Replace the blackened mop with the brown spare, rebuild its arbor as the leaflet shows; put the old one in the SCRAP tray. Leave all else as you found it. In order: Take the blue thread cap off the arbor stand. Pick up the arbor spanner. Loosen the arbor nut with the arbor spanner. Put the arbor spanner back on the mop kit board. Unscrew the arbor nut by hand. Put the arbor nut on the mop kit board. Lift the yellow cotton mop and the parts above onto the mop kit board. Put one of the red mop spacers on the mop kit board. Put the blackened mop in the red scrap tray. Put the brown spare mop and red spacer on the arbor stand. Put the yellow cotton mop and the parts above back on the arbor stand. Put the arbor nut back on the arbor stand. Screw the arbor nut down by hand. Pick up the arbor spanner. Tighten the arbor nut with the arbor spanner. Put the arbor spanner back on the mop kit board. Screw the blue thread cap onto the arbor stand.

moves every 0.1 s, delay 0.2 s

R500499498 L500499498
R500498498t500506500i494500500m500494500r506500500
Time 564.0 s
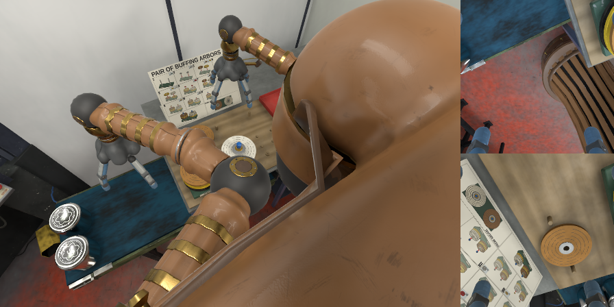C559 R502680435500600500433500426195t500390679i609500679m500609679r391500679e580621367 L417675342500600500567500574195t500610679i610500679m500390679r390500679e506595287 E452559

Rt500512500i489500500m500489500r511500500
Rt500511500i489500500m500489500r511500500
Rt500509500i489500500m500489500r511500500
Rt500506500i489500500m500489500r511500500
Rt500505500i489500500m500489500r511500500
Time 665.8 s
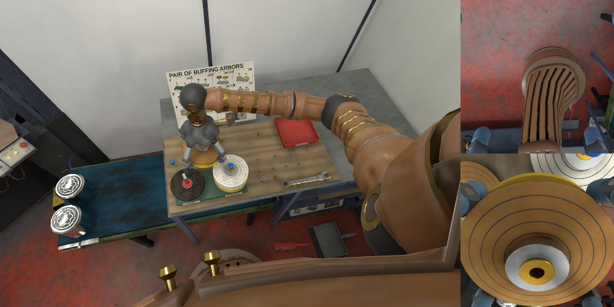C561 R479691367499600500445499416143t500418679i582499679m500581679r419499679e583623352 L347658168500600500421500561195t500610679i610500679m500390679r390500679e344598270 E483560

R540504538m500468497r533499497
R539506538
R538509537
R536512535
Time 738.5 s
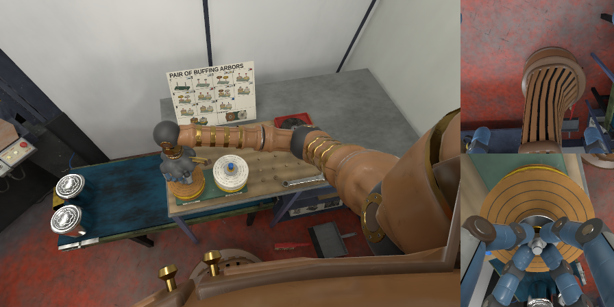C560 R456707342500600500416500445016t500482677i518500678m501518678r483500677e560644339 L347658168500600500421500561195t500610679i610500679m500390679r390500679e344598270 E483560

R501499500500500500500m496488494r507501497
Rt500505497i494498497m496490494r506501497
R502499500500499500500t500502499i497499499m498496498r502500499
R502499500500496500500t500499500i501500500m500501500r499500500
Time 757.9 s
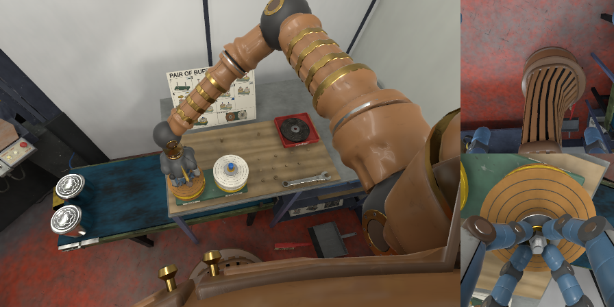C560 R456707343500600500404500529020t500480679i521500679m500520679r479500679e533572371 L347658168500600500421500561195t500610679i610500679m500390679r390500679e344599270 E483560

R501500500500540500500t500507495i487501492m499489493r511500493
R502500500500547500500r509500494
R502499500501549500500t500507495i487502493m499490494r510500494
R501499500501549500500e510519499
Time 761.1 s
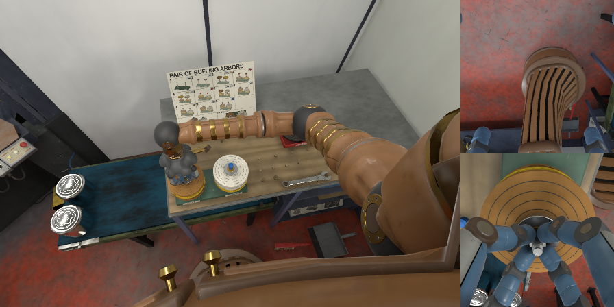C560 R456707343500600500459500409015t500484677i516497676m498518678r482503678e561632350 L347658168500600500421500561195t500610679i610500679m500390679r390500679e344599270 E483560

R501500499500455500500t500498499i502500499m503502499r497500500
R501500499500447500500t500498500r497500500
R501499499500446500500i501499500
R501499499500448500500m501501500
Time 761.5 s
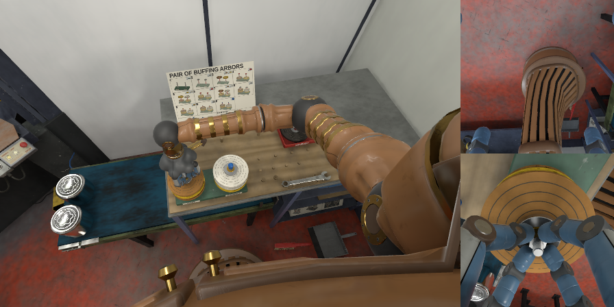C560 R456707343500600500495500400020t500482677i518498676m500521679r480503678e559626354 L347658168500600500421500561195t500610679i610500679m500390679r390500679e344599270 E483560

R501499498500450501500
R502499499499465501500i499500500
R502499499499486500500
Rt500499500i500501500m499500500
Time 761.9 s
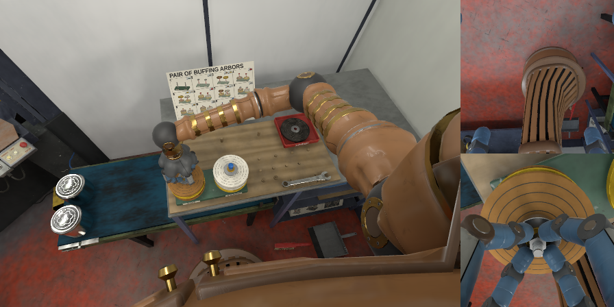C560 R456708343500600501568500427022t500480677i519497676m502522678r478503678e556613362 L347658168500600500421500561195t500610679i610500679m500390679r390500679e344599270 E483560

R501499499t500497501i503502502m499501501r499499501
Rt500497501i504502502m499502501r498498501
R501494499t500492501i509502502m499507501r493498501
R501486499i509501502
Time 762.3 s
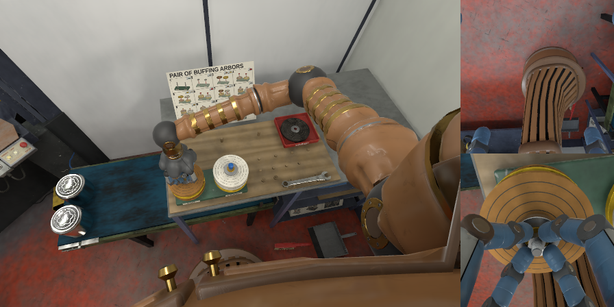C560 R456707343500600500577499436023t500479677i519498676m501522678r478503678e555611363 L347658168500600500421500561195t500610679i610500679m500390679r390500679e344599270 E483560

R502474499i507501501r495499500
R503463500t500498500e503486506
R510465500500496500500
R520475500500492500500m500501500
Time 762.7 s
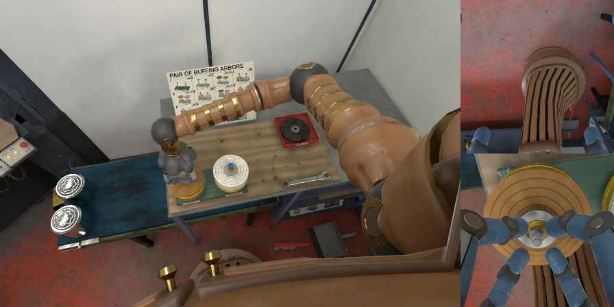C560 R456701342500600500577500436036t500472678i528499678m500528679r472501679e556608364 L347658168500600500421500561195t500610679i610500679m500390679r390500679e344599270 E483560

R534486501500487500500
R547496501500481500500
R553502502500479500500
R554504502499479500500
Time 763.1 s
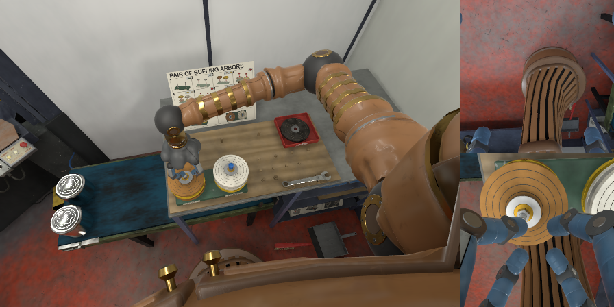C560 R467690343500600501586501449038t500471678i529500678m500529679r471500679e570599367 L347658168500600500421500561195t500610679i610500679m500390679r390500679e344599270 E483560

R554504501499478499500
R553504501500478499500
R553505502500479500500
R554506502499479500500e546480487
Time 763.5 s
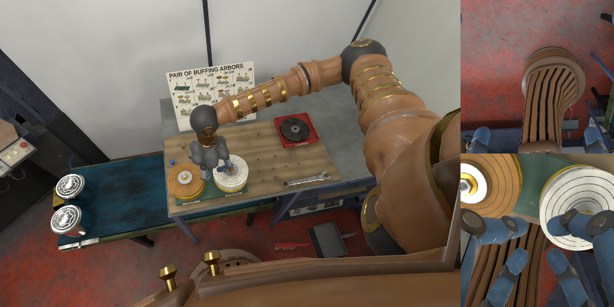C560 R487692344499600500597501476038t500471678i529500678m500529679r471500679e585593365 L347658168500600500421500561195t500610679i610500679m500390679r390500679e344599270 E483560

R554507501499479499500
R554509501500479499500
R553511502500479500500
R552513502500478500500
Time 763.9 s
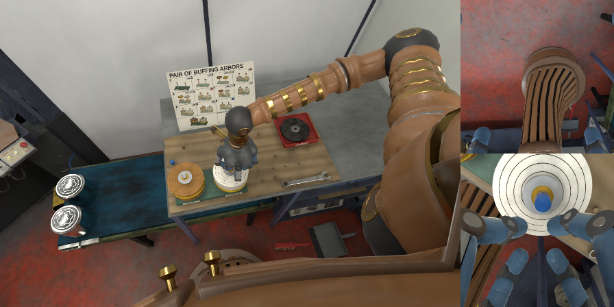C560 R510694345499600500600501509038t500471678i529500678m500529679r471500679e605583360 L347658168500600500421500561195t500610679i610500679m500390679r390500679e344599270 E483560

R550517501500478499500
R549520501499479499500e525488484
R547524502499479500500e534507473
R546528502500478500500e541522463
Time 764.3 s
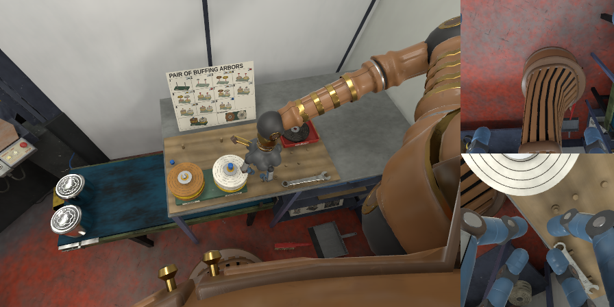C560 R532701346500600500591500542038t500471678i529500678m500529679r471500679e619573353 L347658168500600500421500561195t500610679i610500679m500390679r390500679e343599270 E483560

R544531501500478500500e537530460
R542532500500479500500e532530460
R534535500501482500500e523533464
R525539500501487500500e515538467
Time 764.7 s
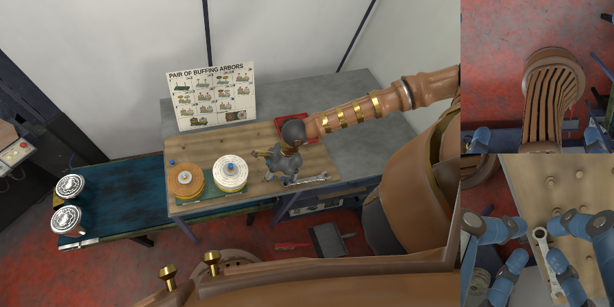C560 R552713347500600499572501569038t500471678i529500678m500529679r471500679e636580338 L347658168500600500421500561195t500610679i610500679m500390679r390500679e343599270 E483560

R515534500501492500500e506534477
R506522500e500521490
R502512500500499499500e497512498
R501505499e498505500
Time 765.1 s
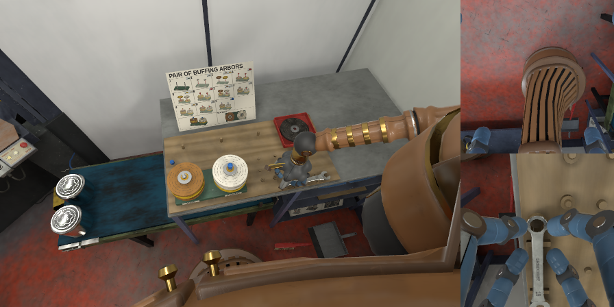C560 R564729347499600499556501583038t500471678i529500678m500529679r471500679e643594324 L346658168500600500421500561195t500610679i610500679m500390679r390500679e343599271 E483560

Re499501501
R501500499
hold
hold
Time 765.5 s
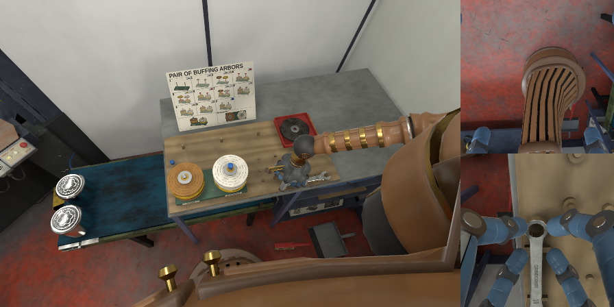C560 R564732347500600499555501584038t500471678i529500678m500529679r471500679e643597323 L347658168500600500421500561195t500610679i610500679m500390679r390500679e343599270 E483560

R501504499
R501510498
R501515498501500500500
R501517498e499519490
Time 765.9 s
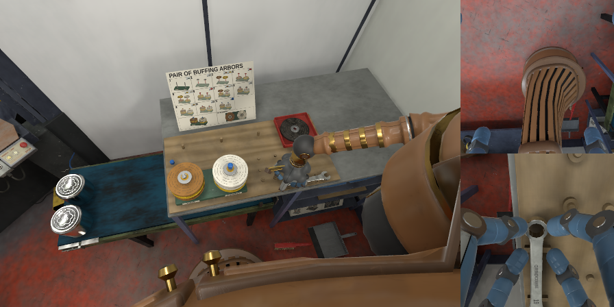C560 R564733347500600499555500583038t500471678i529500678m500529679r471500679e642598324 L347658168500600500421500561195t500610679i610500679m500390679r390500679e343599271 E483560

R501514499e501521485
R501509499e501515488
Re500508494
R501502499
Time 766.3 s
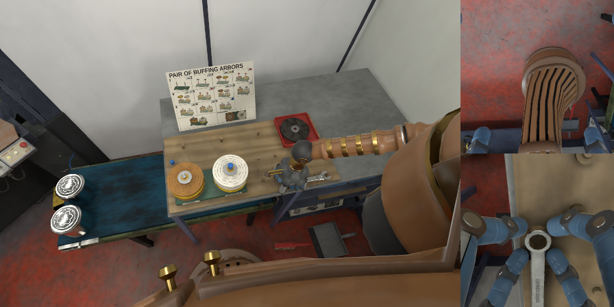C560 R565740347500600500555500583038t500471678i529500678m500529679r471500679e642605320 L347658168500600500421500561195t500610679i610500679m500390679r390500679e343598270 E483560

hold
Rt500499501i501500501
Rm499500501r499500501
hold
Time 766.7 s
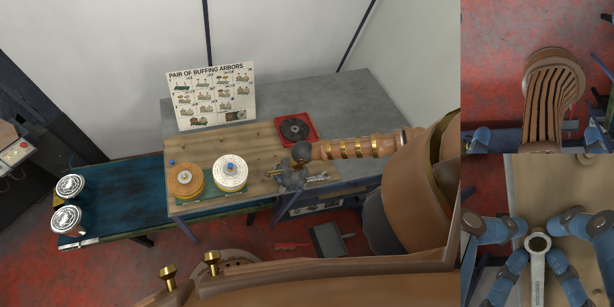C560 R565740347500600500555500583038t500471678i529500678m501529679r471500679e642607318 L347658168500600500421500561195t500610679i610500679m500390679r390500679e343599271 E483560

Rt500502500i498500500m499498500r502500500
Rt500505500i495500500m499495500r505500500
hold
Rt500505500i495500500m500495500r505500500
Rt500505500i495500500m500494500r501500500
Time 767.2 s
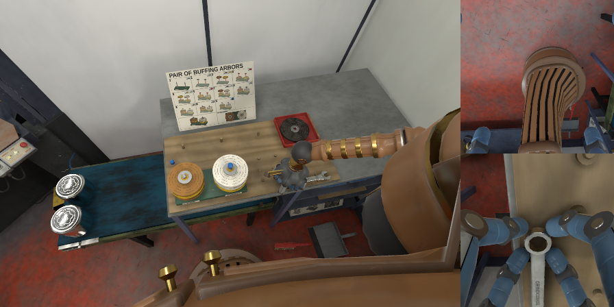C560 R565740347500600500555500584035t500473679i526500679m500528679r473500679e642607318 L347658168500600500421500561195t500610679i610500679m500390679r390500679e344599271 E483560

Rt500504498i493501497m500493497r507501497
Rt500512493i482501490m500481490r519501490
Rt500520488i472500482m500471482r530501482
Rt500520488i471500481m499469481r532501480
R499497499t500516490i474500483
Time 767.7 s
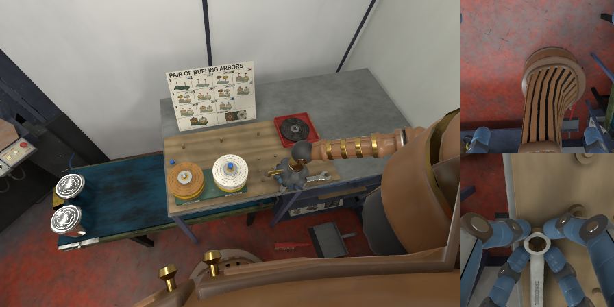C560 R565740347501600500555499583026t500478678i522500678m501524678r476499678e642607318 L347658168500600500421500561195t500610679i610500679m500390679r390500679e343599271 E483560

R499491499500500500500i475500484m496471482r530502482
R500484499501500495500t500514492i478500487m496474484r527503484
R499479499502500491500t500509495i484500491m496479488r522503488
R495471501502500490500t500510495i484500491m496477487r525503486e491492518
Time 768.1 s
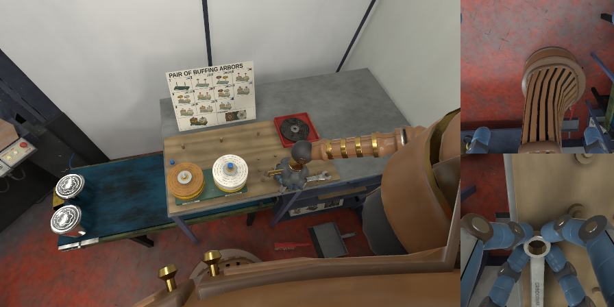C560 R565739347501600500555499583023t500480676i520500676m502523678r477498678e642606318 L346658168500600500421500561195t500610679i610500679m500390679r390500679e343598271 E483560

R491464504502499492500r525504485e491489519
R487456507t500512493i481499489m497474483r529504482e493482519
R483451510500500498500t500514492i479499488m497471482r532504480e494479519
R481451512t500515491i478499486m496469480r533505478
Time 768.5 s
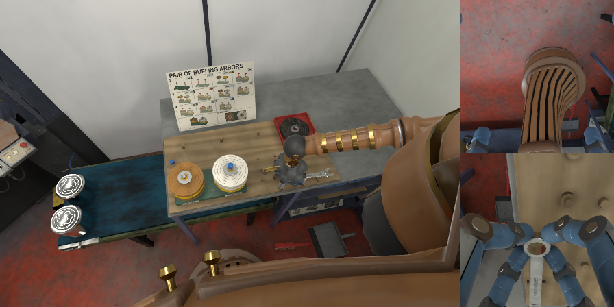C560 R562724348513599503554490584024t500480676i519500676m501524678r476498679e640599326 L347658168500600500421500561195t500610679i610500679m500390679r390500679e343598270 E483560

R478454513i478499487
R471461518
R464469522500501499500r532505479e473496530
R459478525e466504531
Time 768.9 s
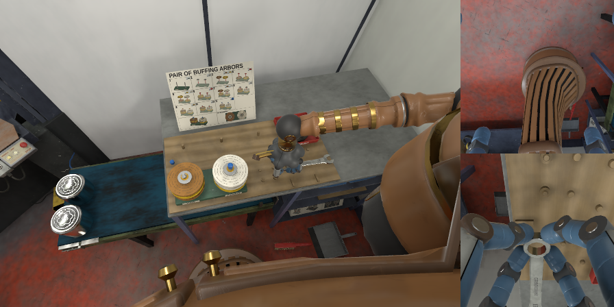C560 R554706353514599503554490584023t500481676i519500676m501523678r476498679e637592333 L347658168500600500421500561195t500610679i610500679m500390679r390500679e343599270 E483560

R456485525
R454489522t499514492i479499488m495469479r532506479
R451490517
R449492509e453508527
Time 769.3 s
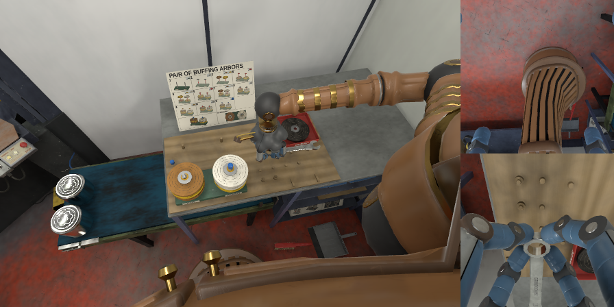C560 R537695364514599503555490583023t500481676i519500676m501524678r476498679e624591346 L347658168500600500421500561195t500610679i610500679m500390679r390500679e343599270 E483560

R448494502501501500500e452511523
R448496495t499513493i480499489m494469480r533507479e451512520
R448497491e450510518
R449498487500500500500e450510515
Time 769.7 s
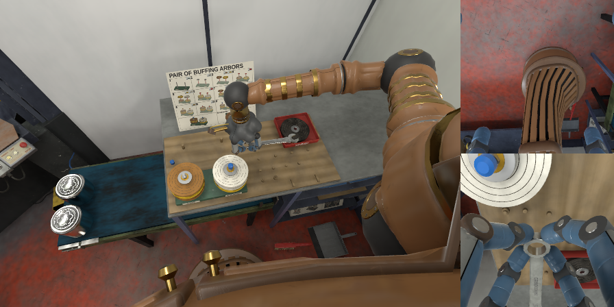C561 R511692369515599503555490583023t500481676i519500676m501524678r476499679e599596359 L347658168500600500421500561195t500610679i610500679m500390679r390500679e344599270 E483560

R450498484t499513493m494469479r533508478e450510512
R451499481e449510509
R451498481501501500500t499513493i481498489r533508477e448508507
R451499481e447508504
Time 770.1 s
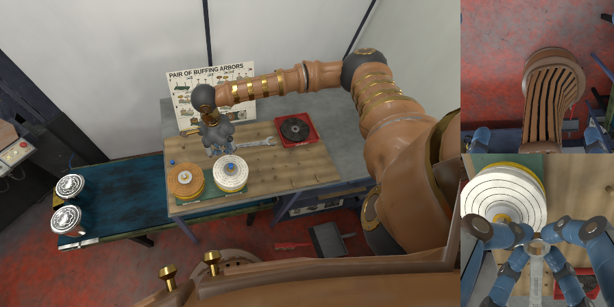C561 R491691364515599502556490582023t500481676i519500676m501524678r476499679e583599364 L347658168500600500421500561195t500610679i610500679m500390679r390500679e344598270 E483560

R451499481e447508501
R451499481t499512493i482498490m493469479e447506499
R451499480e447505497
R451499480e447504494
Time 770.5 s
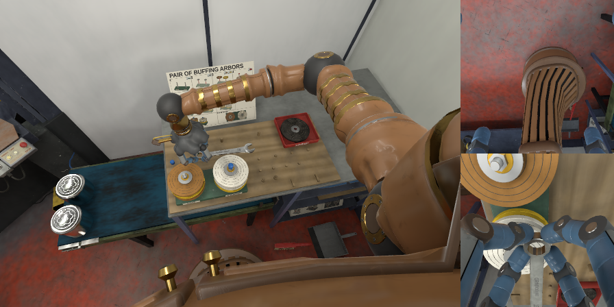C560 R468692356515599502557490582023t500481676i519500676m501524678r476499678e560603366 L347658168500600500421500561195t500610679i610500679m500390679r390500679e344599270 E483560

R451499481e447502492
R451498481500501500500t499512494i483498491m492468478r534509477e447501489
R451498481
R451498481
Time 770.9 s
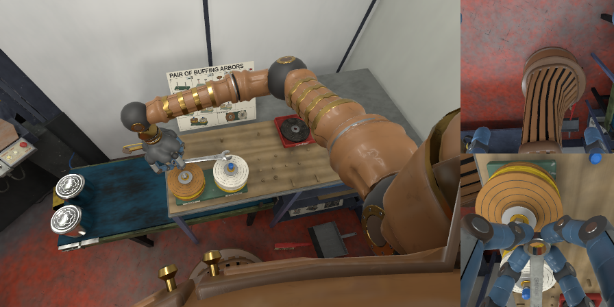C560 R446692348515599502557490582023t500481676i519500676m501524678r476499678e537605364 L347658168500600500421500561195t500610679i610500679m500390679r390500679e344598270 E483560

R451499481501500501500
R451498481
R452498482
R455499483501501501500t499511494i484498492m491468478r534510476e453497473
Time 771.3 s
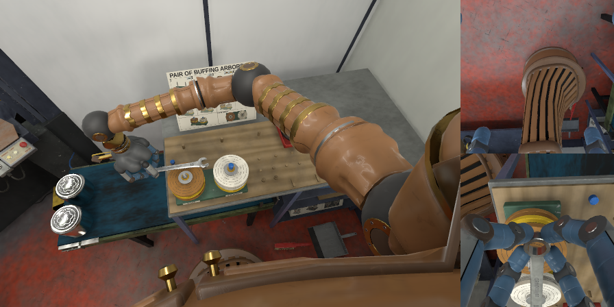C560 R423692339515599502557490581023t500481676i519500676m501523678r476499678e514604357 L348658168500600500421500561195t500610679i610500679m500390679r390500679e345598270 E483560

R460501484e457501471
R471510488
R481518493
R492519497
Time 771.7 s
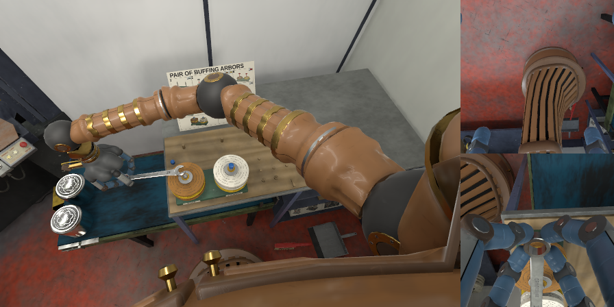C560 R403692332515599502558489581023t500481677i519500676m501524678r476499678e495603346 L348658168500600500421500561195t500610679i610500679m500390679r390500679e345598270 E483560

R499516500t499511494i485499492m490467477
R502510501
R502504500
Rt499510494i486499493r535510475
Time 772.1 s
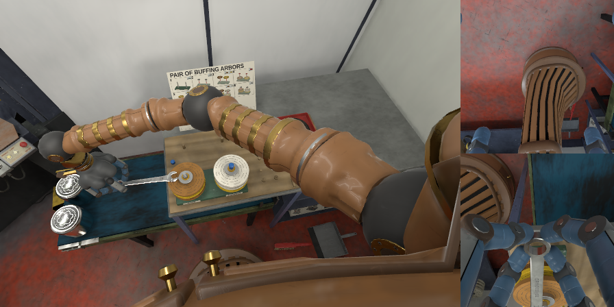C560 R397700330515599502558490581023t500481676i519500676m501524678r476499678e489606339 L348658168500600500421500561195t500610679i610500679m500390679r390500679e345598270 E483560

hold
hold
hold
R502498500500500499500t499510495
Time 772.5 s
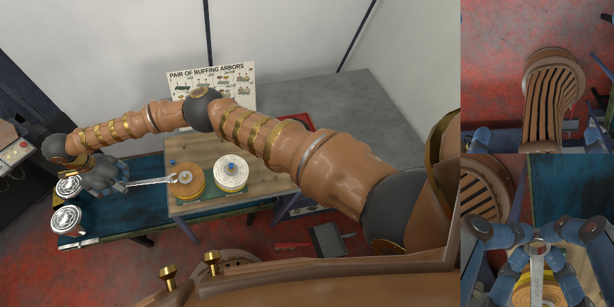C560 R397702330514599502558490581023t500481676i519500676m501523678r476499678e489606339 L348658168500600500421500561195t500610679i610500679m500390679r390500679e345598270 E483560

R503498501
hold
hold
Rt499510495i487500494
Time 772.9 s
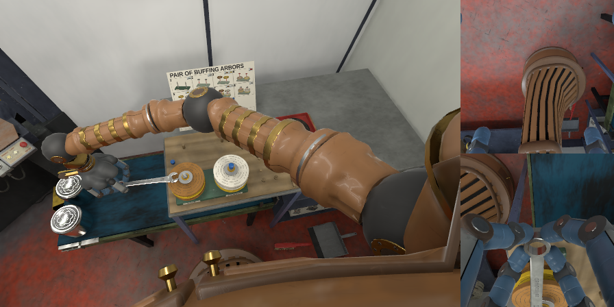C560 R397702330514599502558490581023t500480676i519500676m501523678r476499678e489606339 L348658168500600500421500561195t500610679i610500679m500390679r390500679e345598270 E483560

hold
Rt499510495
R503503499t499510495
R504508500501500498500t499509495m490467476
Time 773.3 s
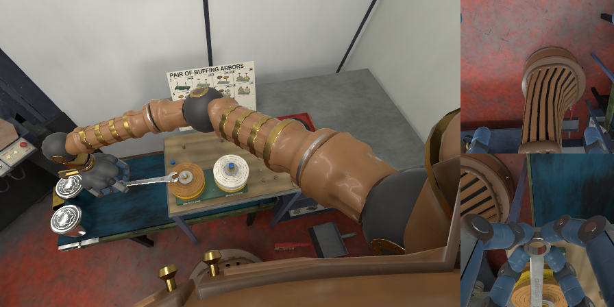C560 R397702330514599502558490581023t500480676i519500677m501523678r476499678e489606339 L348658168500600500421500561195t500610679i610500679m500390679r390500679e345598270 E483560

R504510500t499509495
R503508500t499509495
R503505500t499509495
R503502499t499509495
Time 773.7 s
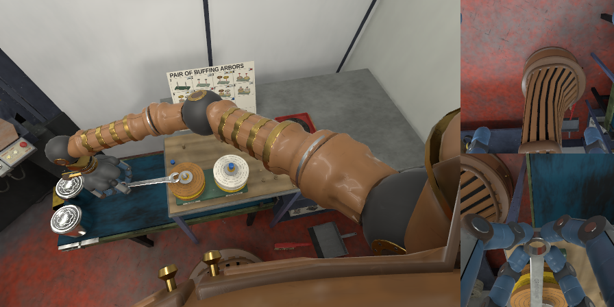C560 R398705331516599503558488581023t500480677i519499677m501523678r476499678e488607338 L348658168500600500421500561195t500610679i610500679m500390679r390500679e345598270 E483560

Rt499509495
Rt499509496
Rt499509496i487501494
Rt499509496
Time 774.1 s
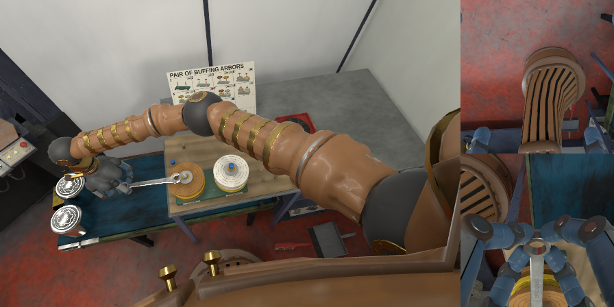C560 R399707331516599503558488581023t500480677i519499677m501523678r476499678e488608338 L348658168500600500421500561195t500610679i610500679m500390679r390500679e345598270 E483560

Rt498509495
Rt498509495
R503500500t498509495
R506502501500500502500t498509495m490467477
